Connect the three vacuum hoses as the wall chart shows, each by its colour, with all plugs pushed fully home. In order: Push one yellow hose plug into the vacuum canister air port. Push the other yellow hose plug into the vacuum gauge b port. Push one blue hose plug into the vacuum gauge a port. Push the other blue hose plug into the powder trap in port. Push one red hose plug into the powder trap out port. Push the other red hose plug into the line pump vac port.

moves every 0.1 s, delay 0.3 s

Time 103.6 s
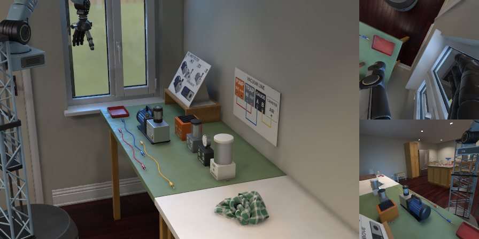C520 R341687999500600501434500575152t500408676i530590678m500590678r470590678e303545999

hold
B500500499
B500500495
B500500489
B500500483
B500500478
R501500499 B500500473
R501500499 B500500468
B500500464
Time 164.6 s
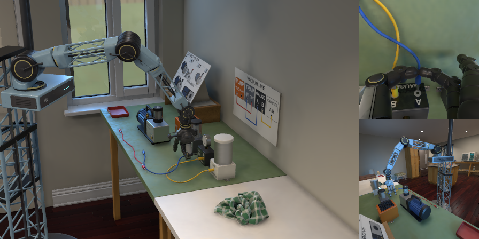C520 R513786891502599512469489594000t500485658i530594677m500509661r470594676e442629857

R504500501
R504500502
R504500502
R505499501500499500500
R505499501500498499500
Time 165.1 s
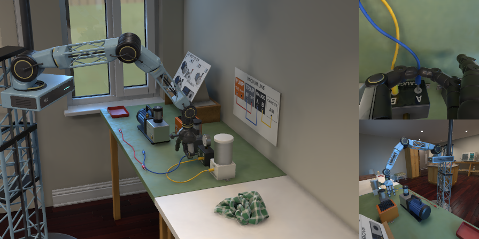C520 R516786892501599512469489595000t500485658i530594677m500509661r470594676e443631858

R504499502501497498500
R504499502501496497500
R506498502501496497500t500507496m500488493r500501500
R507498503501496497500t500508495m500486492
R507498504501495497500t500510494m500484490
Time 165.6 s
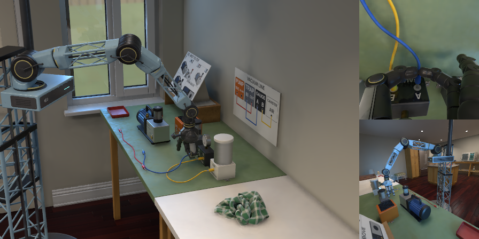C520 R518786893502599512466489594000t500485658i530594677m500509661r470594676e443632858

R506497504501496497500m500482489
R508497504501497498500t500512493m500481488
R510497505t500513492m500480487
R511497505
R512496506
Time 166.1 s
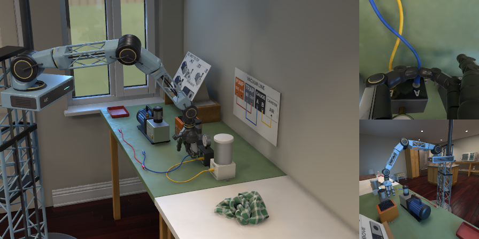C520 R520786894506599514459490591000t500485659i530594677m500509661r470595676e443632856

R510497505
R509497504
R508497504
hold
R506497503
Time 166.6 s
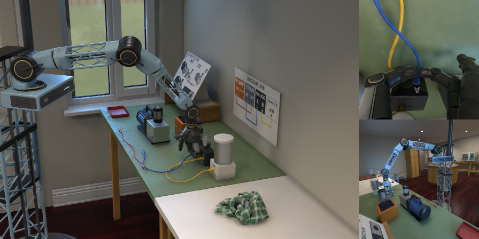C520 R522786895505599514459489590000t500485659i530594677m500508661r470595676e443635857

R504498503
R502498502
R500499501
R499499501
hold
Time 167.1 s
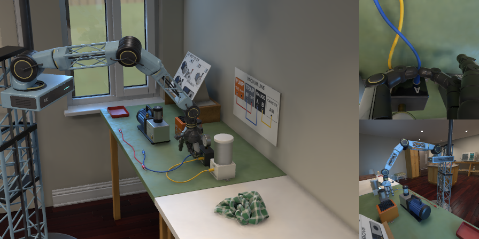C520 R522786895506599514459490590000t500485659i530594677m500508661r470595676e443635857

R499499501
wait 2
R499499500t500512492i500502499m500481487r500502499
R499499500500500500500t500509495i500513493m500488492r500512494
R496495500t500501498i500517491m500501497r500522487
R491490501499501500500t500495500i500521487m500509499r500521487
R480479506496508500500t500491499i500517488m500514499r500516489
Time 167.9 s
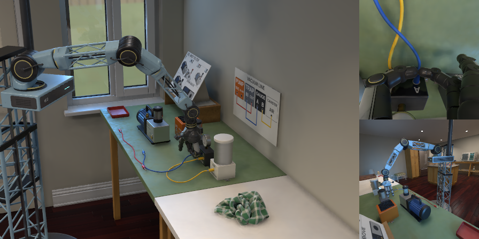C520 R522786895506599514459490590000t500485659i530595676m500508661r470596675e443634856

R471468513493516500500t500487498i500513489m500516500r500511492
R469466519491520500500t500490499i500508493m500511500
R471468522490521502500t500495500
R473470524490522503500m500502501r500501499e481467557
R475471526490523504500
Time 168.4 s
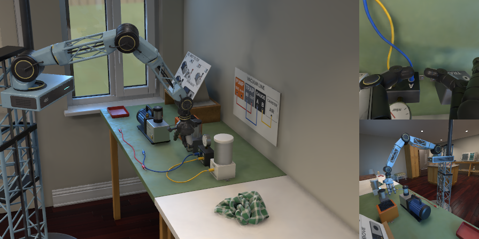C520 R513776898508599507474496596024t500475658i530621659m500522659r470623658e440620865

R475471529489524505500
R477471532489526507500
R478472535489527508500
R480474535490526509500
R482475535491526510500
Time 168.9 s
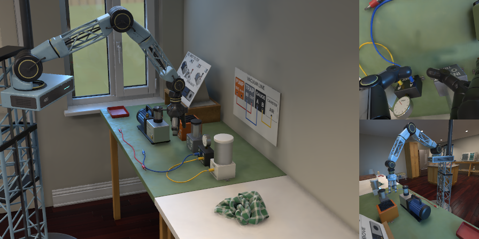C520 R498760912500599487517512598030t500472658i530624657m500526660r470623658e430603895

R483477535492527511500
R484479536493527511500
R485480535495526512500
R486482534496526513500
R487484532497526513500
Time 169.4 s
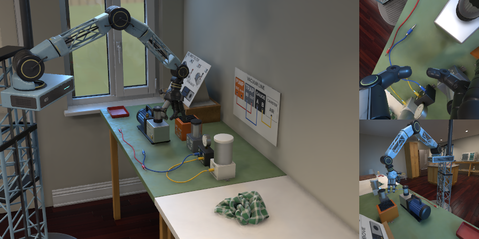C520 R488746931475594478558533575030t500472658i530624657m500526660r470623658e424604913

R488488529499524512500
R490491524500520510500
R493494517500516508500
R495497510501511506500
R497499505501506504500
